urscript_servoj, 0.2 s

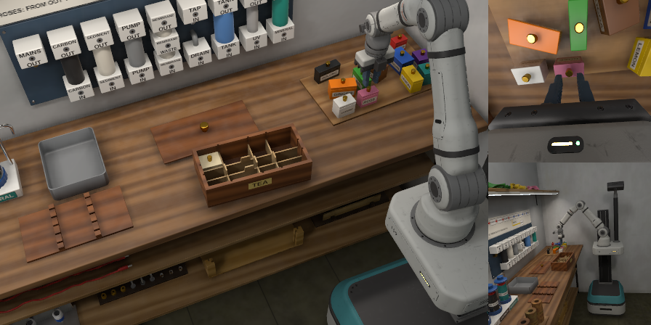R joints 97 32 103 0 44 -10, -8 -526 107, 0 0 -100, -100 -5 0, 25. Torso joints 442. Base. Camera 822 656 1463, -20 -59 -78, -93 36 -3
servoj([1.6979, 0.5664, 1.8047, -0.0046, 0.7728, -0.1692])
rq_move(198)
set_torso([0.442])
set_base([0.000, 0.000, 0.0000])

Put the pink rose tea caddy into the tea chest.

servoj([1.6953, 0.5879, 1.8080, -0.0051, 0.7478, -0.1662])
